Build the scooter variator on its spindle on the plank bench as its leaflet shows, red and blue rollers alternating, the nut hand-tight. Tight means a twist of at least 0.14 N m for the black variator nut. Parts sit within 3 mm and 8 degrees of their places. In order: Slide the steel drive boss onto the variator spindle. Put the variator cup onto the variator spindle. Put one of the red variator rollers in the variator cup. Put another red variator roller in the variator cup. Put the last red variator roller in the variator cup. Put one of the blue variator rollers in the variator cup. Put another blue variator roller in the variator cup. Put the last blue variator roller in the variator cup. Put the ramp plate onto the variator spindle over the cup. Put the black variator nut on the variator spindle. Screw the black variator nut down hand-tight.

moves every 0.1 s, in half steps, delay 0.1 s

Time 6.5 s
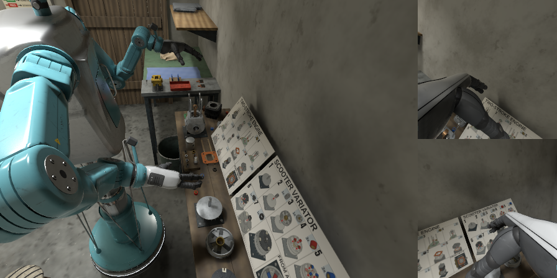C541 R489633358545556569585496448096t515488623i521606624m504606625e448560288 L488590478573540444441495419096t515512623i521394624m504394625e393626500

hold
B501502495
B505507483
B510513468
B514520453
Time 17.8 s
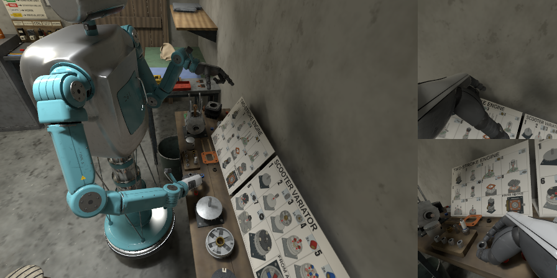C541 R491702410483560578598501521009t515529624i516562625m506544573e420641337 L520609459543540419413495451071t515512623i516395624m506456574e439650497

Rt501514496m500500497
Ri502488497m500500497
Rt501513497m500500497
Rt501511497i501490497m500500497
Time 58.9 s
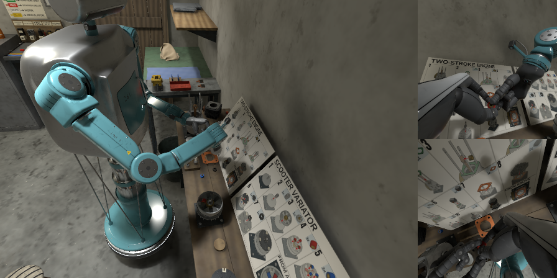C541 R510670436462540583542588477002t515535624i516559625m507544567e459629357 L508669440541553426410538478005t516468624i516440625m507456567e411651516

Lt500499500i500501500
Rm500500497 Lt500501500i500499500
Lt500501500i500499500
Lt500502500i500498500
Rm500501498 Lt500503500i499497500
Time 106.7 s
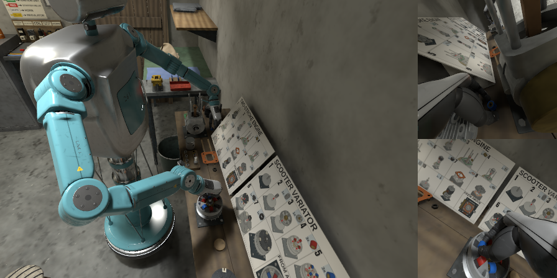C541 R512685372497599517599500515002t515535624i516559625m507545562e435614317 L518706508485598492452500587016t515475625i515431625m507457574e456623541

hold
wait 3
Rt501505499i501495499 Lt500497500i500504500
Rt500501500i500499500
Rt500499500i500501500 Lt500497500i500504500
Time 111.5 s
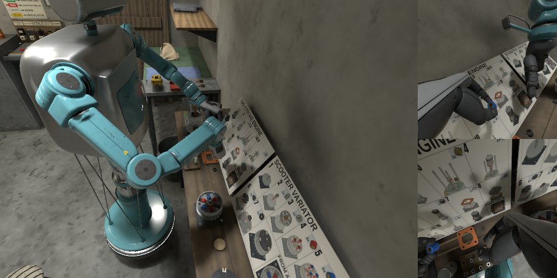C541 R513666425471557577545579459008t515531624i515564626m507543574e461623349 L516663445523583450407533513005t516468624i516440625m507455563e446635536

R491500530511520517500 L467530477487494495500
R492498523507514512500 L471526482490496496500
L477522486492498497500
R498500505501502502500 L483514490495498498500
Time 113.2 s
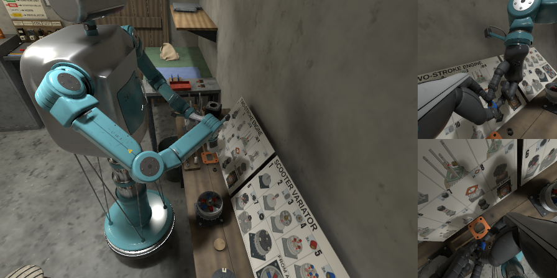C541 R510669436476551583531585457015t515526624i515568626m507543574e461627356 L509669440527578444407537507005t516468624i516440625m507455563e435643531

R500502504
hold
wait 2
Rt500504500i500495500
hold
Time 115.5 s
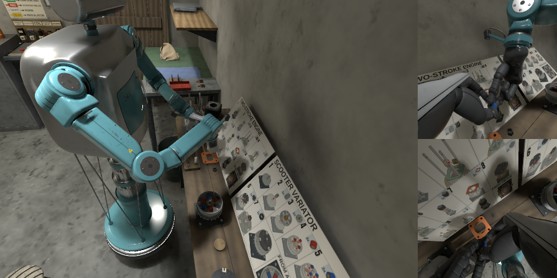C541 R510669436476551583531585457002t515534624i516558625m507543568e461627356 L509669440527578444407537507005t516468624i516440625m507455563e435643531

Lt500501500i500499500
Rm500500497 Lt500501500i500499500
Lt500502500i500498500
Lt500502500i500498500
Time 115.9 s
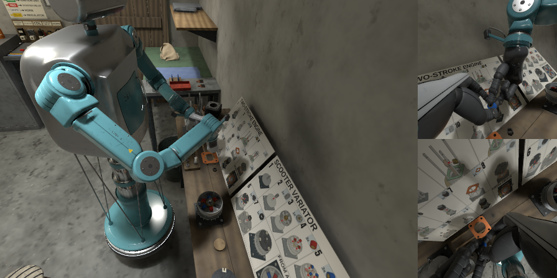C541 R510669436476551583531585457002t515534624i516558625m507544565e461627356 L509669440527578444407537507007t516469624i516438625m507455563e435643531

Rm500501498 Lt500505500i500494500m500500502
hold
L500500500t499503500m500502507
Li499498500m499502508
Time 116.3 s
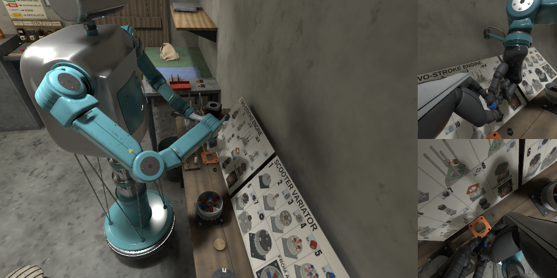C541 R510669436476551583531585457002t515534624i516558625m507545563e461627356 L509669440527578444407537507014t516474624i516433625m507455564e435643531

Lm499501507
Lm499499505
Lm500500502
Lm500499502
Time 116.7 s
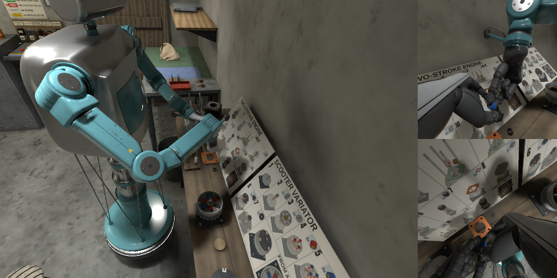C541 R510669436476551583531585457003t515534624i516558625m507545563e461627356 L509669440527578444407537507015t515474624i515431625m506457573e435643531

R499500498
R501498493 L500494504
R504496483499496498500 L498486512
R506494463498490494500 L499470524496496506500
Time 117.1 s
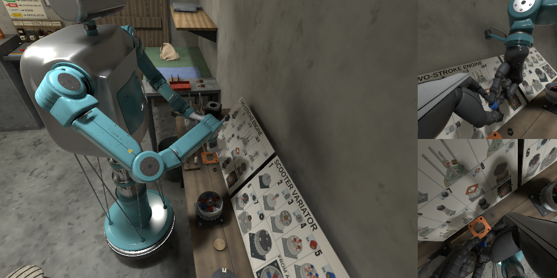C541 R510668435475551582532584457003t515534624i516558625m507545563e461626355 L508668441527578444407537507015t515474624i515431625m506456574e435642532

R509498444498482490500 L501458534491494515500
R511502433496474486500 L506450541487492521500e520466544
R511504428495470483500e493480453 L511450541484488524500e521464541
R511506428496468480500 L508458536481486527500
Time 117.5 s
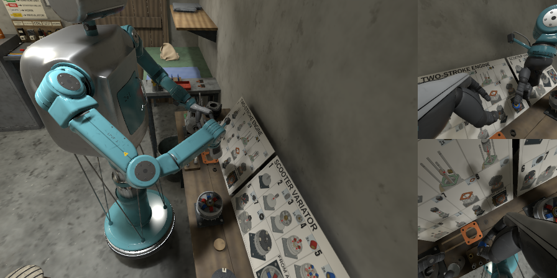C541 R512669420466557575549579462003t515534624i516558625m507545563e459624347 L510657449520575437403523496015t515474624i515431625m506456574e438636540

R511504433496466480500 L504468526479486528500
R511504437495466483500 L503478518480484526500
R512502441494466481500 L505484513483484522500
R511504443496466480500 L506490508485488517500
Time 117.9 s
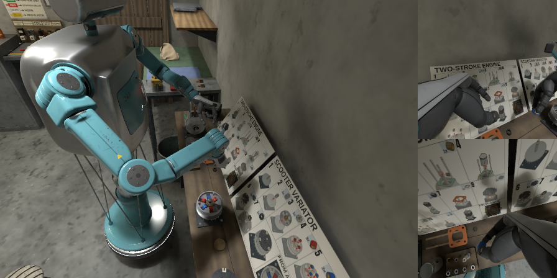C541 R514670408458564565565571473003t515534624i516558625m507545563e458620340 L510653453515570430401506485015t515474624i515431625m506456574e439633543

R511502448496466480500 L507494506489492511500
R512500450496468480500 L503498503
R513500453496468480500
R512500456496468480500
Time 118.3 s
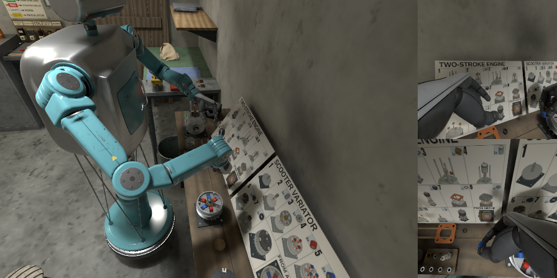C541 R516671397454572552579560488003t515534624i516558625m507545563e456618336 L511652453514567427402500481015t515474624i515431625m506456574e439633543

R513498458495466478500
R512498460495466478500
R511500463496468480500
R510500466494468481500
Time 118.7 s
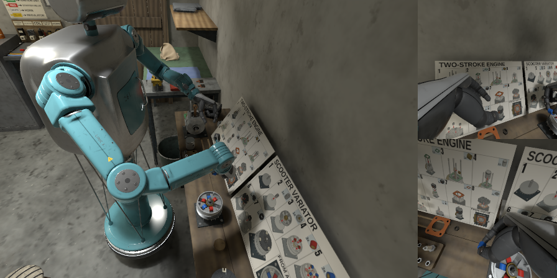C541 R518671388454580539588547507003t515534624i516558625m507545563e455616333 L511652453514567427402500481015t515474624i515431625m506456574e439633543

R508498468493468479500
R509500470495466478500
R507500471496466480500t502510497i501490497
R506500474496468480500
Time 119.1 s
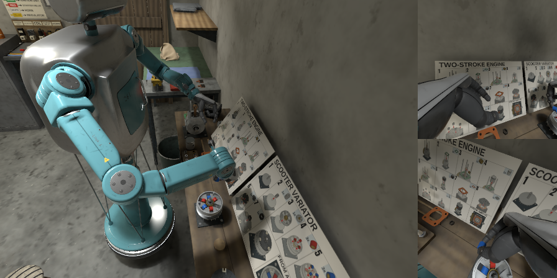C541 R521671380460589524590533530003t516534624i516558626m507545563e453615330 L511652453514567427402500481015t515474624i515431625m506456574e439633543

R505500476495468478500
R504502479493468479500
R504502479493468479500
R502502480496468480500
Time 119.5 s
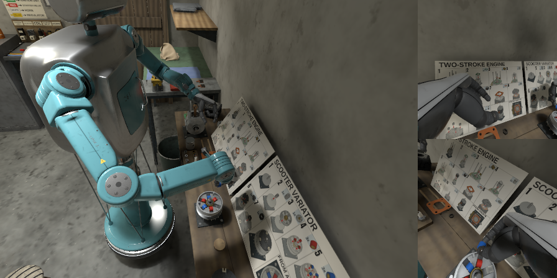C541 R522671376469594513586522547002t516534624i516558626m507545563e451615328 L511652453514567427402500481015t515474624i515431625m506456574e439633543

R500502480496468480500
R501504482495468478500e490494487
R498506484493466479500
R496508484493466479500
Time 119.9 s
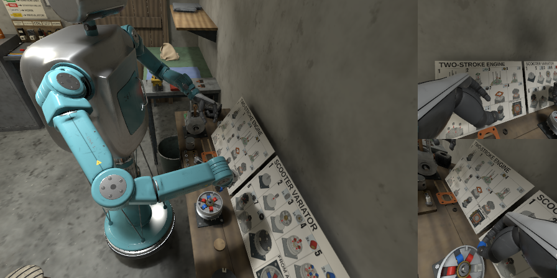C541 R522672371483599502573511568002t516534624i516558626m507545563e449614326 L511652453514567427402500481015t515474624i515431625m506456574e439633543

R494510485495468478500
R492510486495468478500
R491512484493468479500
R488514486494468481500
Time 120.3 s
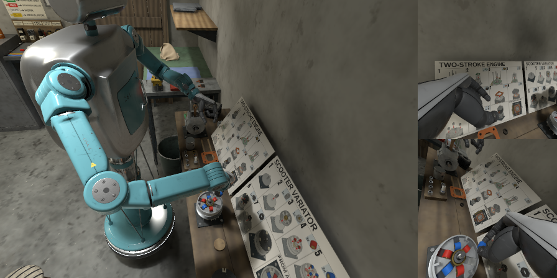C541 R522674368497600497559504581002t516534624i516558626m507545563e445614323 L511652453514567427402500481015t515474624i515431625m506456574e439633543

R486518486494468481500
R484520487494472481500
R484524487495476483500
R487526490497482488500
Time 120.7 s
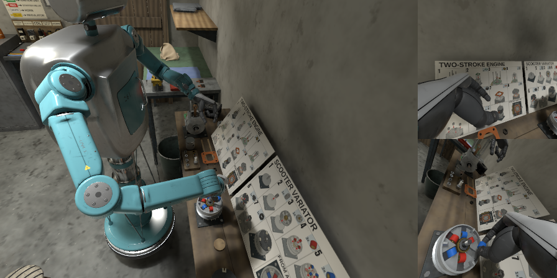C541 R519679365512599494541501591002t516534624i516558626m507545563e441616321 L511652453514567427402500481015t515474624i515431625m506456574e439633543

R492526492498488494500
R497520497
R500512500
hold
